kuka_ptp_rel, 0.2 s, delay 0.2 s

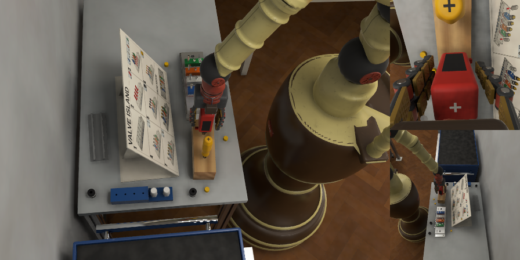R joints -2 1 42 111 0 26 -83, 441 16 155, 0 0 -100, 100 -8 0, 64. Torso joints 313. Base. Camera 616 617 1280, -11 -45 -89, -99 10 7

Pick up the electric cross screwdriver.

GRIP(37.7)
